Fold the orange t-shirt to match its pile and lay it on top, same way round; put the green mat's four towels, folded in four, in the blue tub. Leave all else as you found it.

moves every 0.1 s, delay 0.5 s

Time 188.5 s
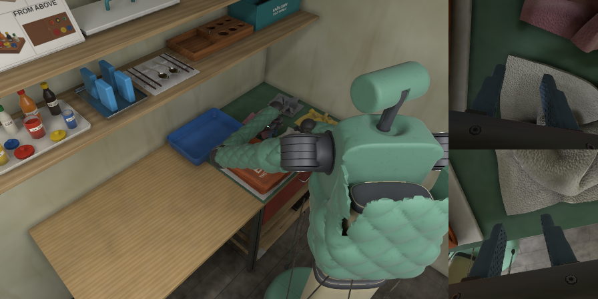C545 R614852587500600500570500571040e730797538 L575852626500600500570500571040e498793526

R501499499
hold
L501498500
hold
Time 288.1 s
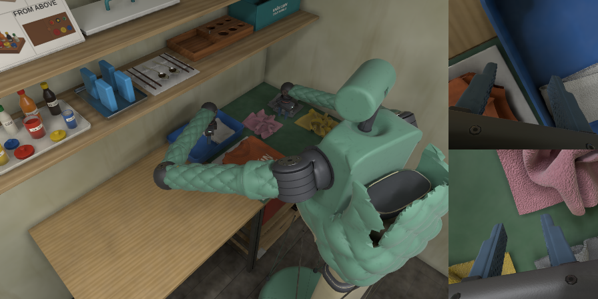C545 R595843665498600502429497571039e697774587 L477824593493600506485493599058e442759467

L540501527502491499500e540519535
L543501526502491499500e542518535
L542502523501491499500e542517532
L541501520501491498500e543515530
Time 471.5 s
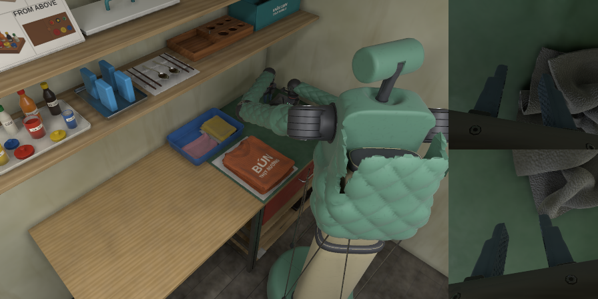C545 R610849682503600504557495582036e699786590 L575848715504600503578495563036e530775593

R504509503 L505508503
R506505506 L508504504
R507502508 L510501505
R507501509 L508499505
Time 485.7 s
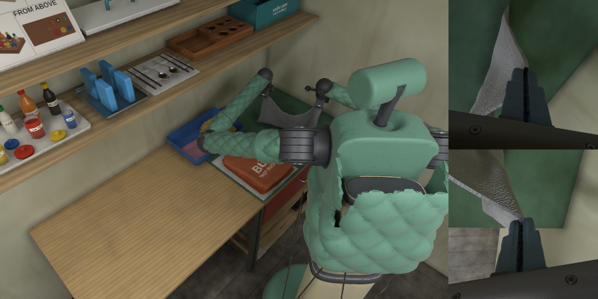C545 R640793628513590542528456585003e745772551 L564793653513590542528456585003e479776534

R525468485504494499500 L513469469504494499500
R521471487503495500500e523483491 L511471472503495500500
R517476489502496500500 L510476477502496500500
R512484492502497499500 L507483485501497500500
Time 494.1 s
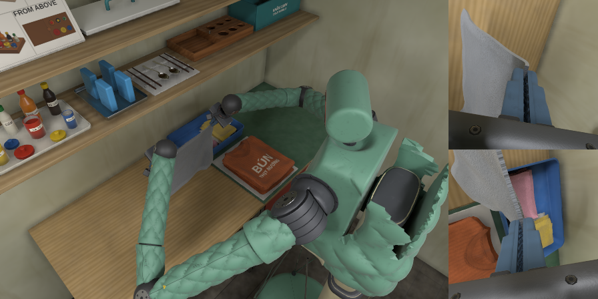C545 R484766557458583537438444555003e607758602 L421766486459583537438444556003e442774351

R493528480497502496500 L487527486497502497500
R496531483496502496500 L492531488497502496500
R503533487495501496500 L501532490496501496500
R510534489495500496500 L509533490495500496500
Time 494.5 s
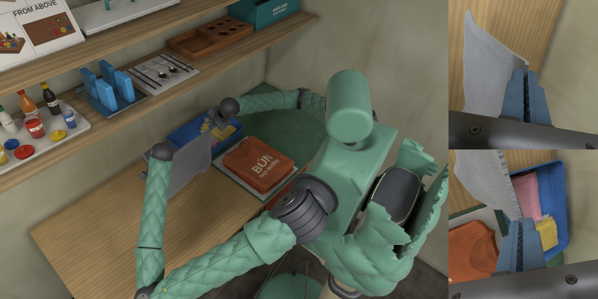C545 R482770554460584536438446557003e603760600 L417770484460584537438446557003e443773347

R515533488495500496500 L515533488495500496500
R519534485495500495500 L519534485495500495500
R520532481495500495500 L521531482495500495500
R521531479495500495500 L521530479495500495500
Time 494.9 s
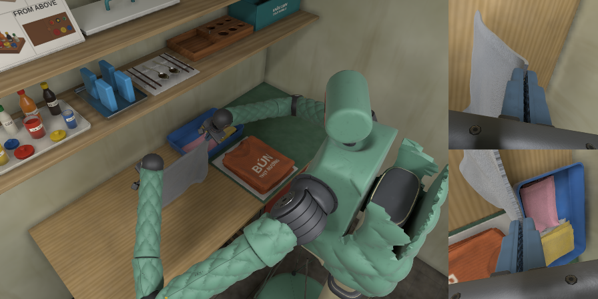C545 R478784545467588533437453562003e597769594 L411784477467588534437453562003e446774339

R525531477495500495500 L524531477495500494500
R527530476495500495500 L527529476495500494500
R527527476495500494500 L528527475494500495500
R527525476495500494500 L527524476494500495500
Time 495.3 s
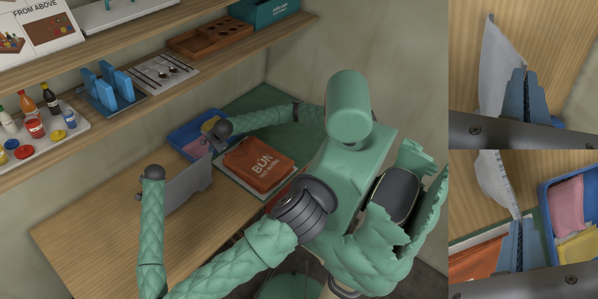C545 R484799539473592527435462565003e602777591 L417799472473592527435461565003e450776334

R526522477494500494500 L525522477494500494500
R525521478494500494500 L525521478494500493500e509505491
R522518480494500494500 L523518480494500494500
R519514483494500494500 L519514483495500495500
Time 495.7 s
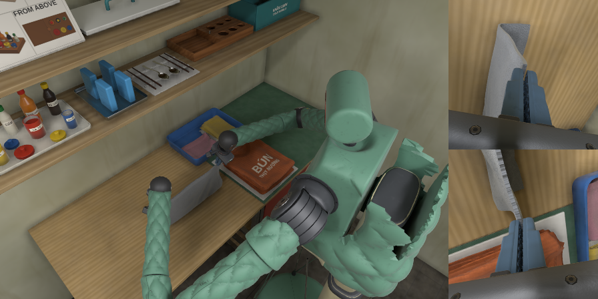C545 R494812528480596520432471568003e607784588 L427812461480596520432471568003e454776325

R516510486495500495500e503505497 L515510486495500495500
R512507490497500497500 L512506489496500496500
R509505493498500498500 L509504493497500497500
R506502496498500498500 L506502496
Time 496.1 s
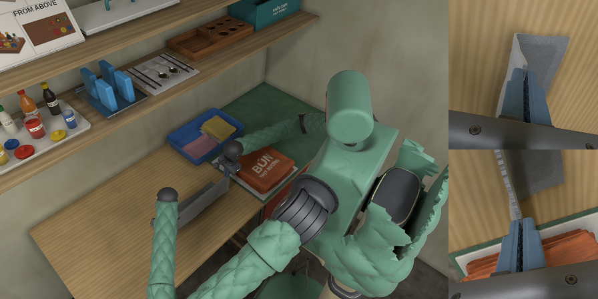C545 R504822519488599512430483570003e612790584 L437822451488599512430483570003e458777319

R504500498
hold
hold
hold
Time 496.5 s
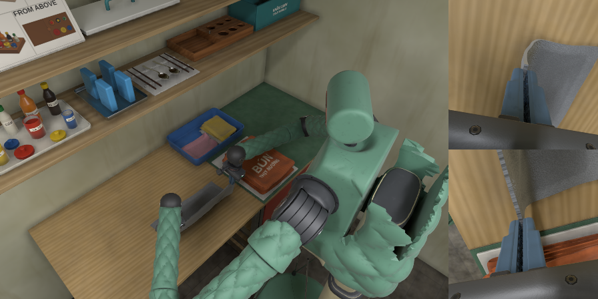C545 R510827513494600506430491570003e614792583 L443827445494600506429492570003e459776317

hold
hold
R501499501
L501498501
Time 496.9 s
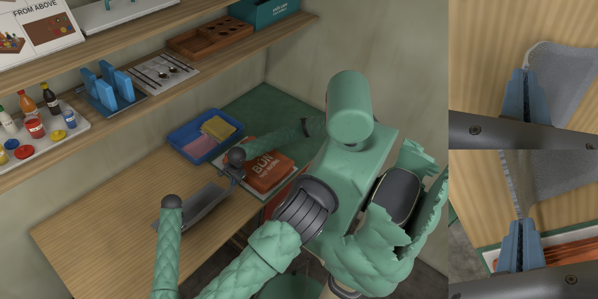C545 R511827512495600505429493571003e614792582 L443827445495600505429493570003e459776317

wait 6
R499499502499500499500 L500499501499500499500
R497499504498500498500 L497499504498500498500
R494499507496500497500 L493499508496500496500
R490500510494500495500 L489499511494500494500
R486501513492500492500 L485500515492501493500
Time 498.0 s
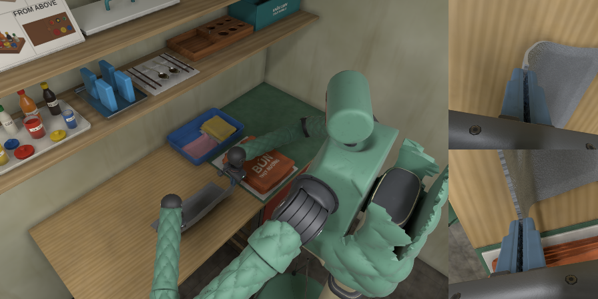C545 R510827512495600505429493571003e614792583 L443827445495600505429493570003e459776317

R483502516491501491500 L482502517491501491500
R481503518490501490500 L481504519490501490500e483508546
R482506517490500490500e479490503 L481505519489501490500e476496546
R481510517490500490500e476485506 L481509520489501490500e472487547
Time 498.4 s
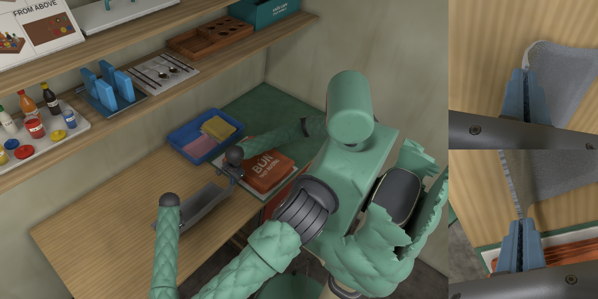C545 R509828514498600502429497571003e613792583 L442828447498600502429497571003e458778320

R480514519489501490500e475491501 L479514520489500489500e472484549
R480519518488501489500 L480519520489500489500e475484551
R481522518489501489500 L480522519489501490500e477484554
R483524516490501490500e471495494 L481523518490501491500e481485554
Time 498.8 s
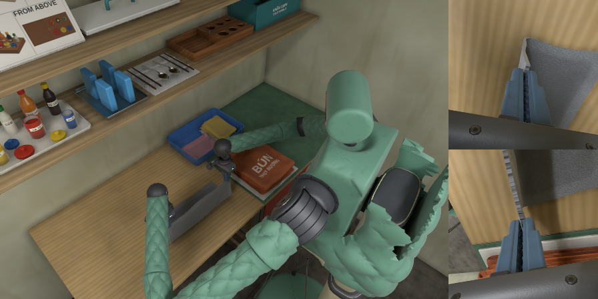C545 R500830521513598487431518570003e605789583 L433830455513598487431518570003e450781341

R484524516491501492500e470491496 L482523517491500491500e484486555
R484523516493500493500 L484524517492500492500e488487556
R486525514493500493500 L485524515493501494500e491490556
R488522510494500495500 L488521512495501495500e498498550
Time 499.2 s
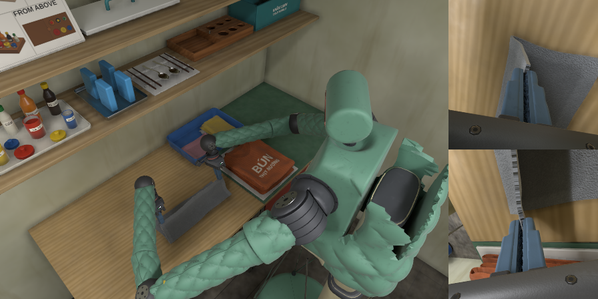C545 R491837529528591470436541566003e596788582 L423837464528591470437541566003e439773360

R491518508496500496500 L490517510496500496500
R495511506498500497500 L495511506497500497500
R498506503 L498506503
R500502501499500499500 L500502501499500500500
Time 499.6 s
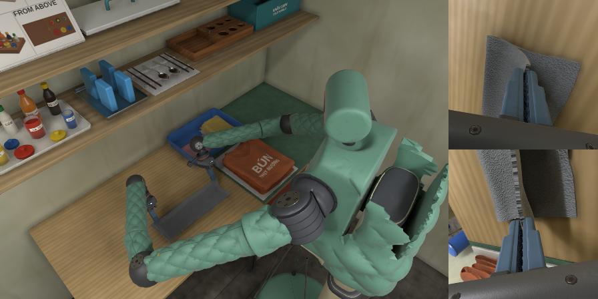C545 R483848536539582459443557559003e585787579 L415849471540582458444558559003e434767381

hold
hold
hold
R502499500500500500512 L502498500500501500512
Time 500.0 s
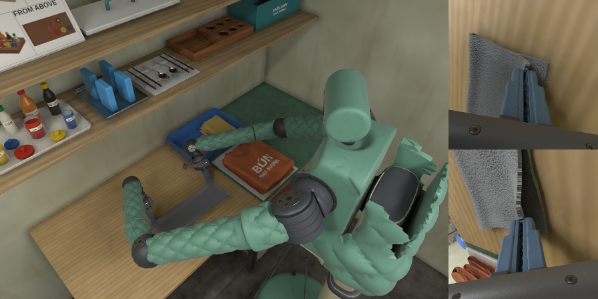C545 R480856540544577454447564556003e580788575 L411856475544577454447564556003e435768391

R504498497 L504497498e500499509
R507496494500500500526 L506495495500500500526e498496505
R506494495 L506493495e498496505
R504492499500500501516 L504493497500500500512
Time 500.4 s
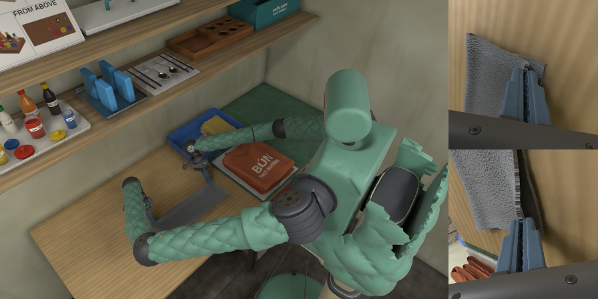C545 R479856540544577453447564556003e580788575 L411856475544577453447564555003e435769391

R499491503e489489504 L500491503
R495490507500501500509e484482507 L496489506500500500509
R493488508501502500500e484485504 L493488509e497491521
R493487507502505500500 L492487509501501501500e495485520
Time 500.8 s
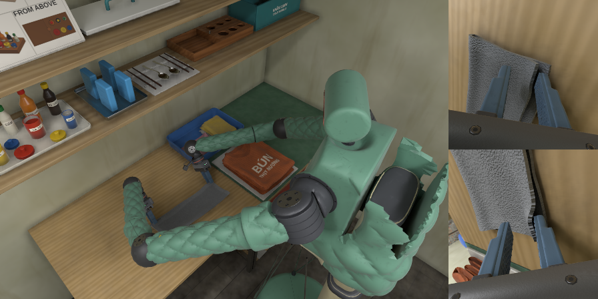C545 R481855538544577453447564556029e581788576 L412855473544577453448564556029e434767389

R496487501505510500500 L494485505503502503500e495486510
R498486495507514500504 L497486501505503504500e496491501
R498486489508516500500 L497486498506503504500
R496487486509517500500 L495486498506503504500
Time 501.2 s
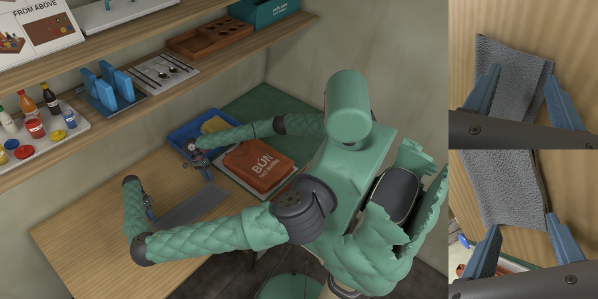C545 R480852540543577453447564556050e580784578 L411852475544577453448564556050e433766390

R494489483509517500500 L494487497506503504500
R493490482509518500504 L494488497506504504496
R493491482508517500500 L495488496506504504500
R493491481508517500500 L496488496506503504500
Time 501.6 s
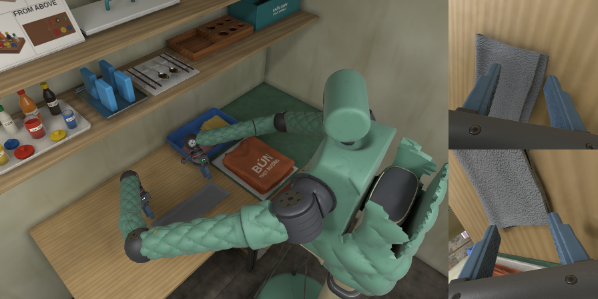C545 R477847540536581453458559569054e582782581 L408847477539581456447559561050e430759390

R493493480508517500500 L496488495506503504500
R493495479509517500503 L497487497506503504500
R492497479509517500500 L498487497506503504500
R492498479509517500500e488503491 L499488498506503504500
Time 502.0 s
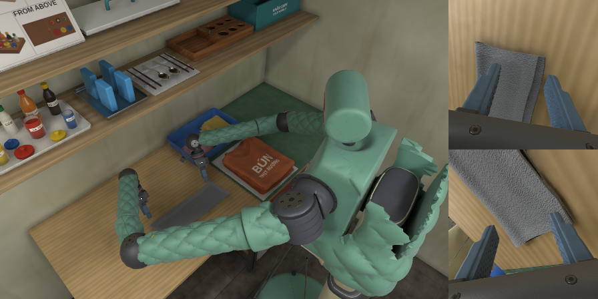C545 R474843532525587457478548585058e584782582 L405842475532587462448550569046e429755383

R491499477508517500500e486503490 L499488497506504504500
R491500475508518500504 L499488497506504504500
R490500473509518500500 L500488497506503504500
R490499474509517501500 L500489497506503504500
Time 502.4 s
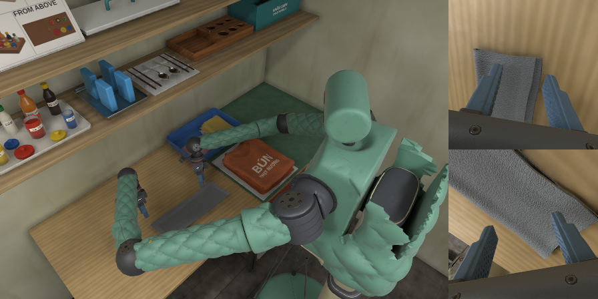C545 R470841523514593465504535594061e583784580 L403837474525592469449539576046e428752374

R491499475509516501500 L500489497505503504500
R492501475509517500503 L501488497505503504496
R492501479509517500500 L501488497506504504500
R493501482508517500500 L501489496506504504500
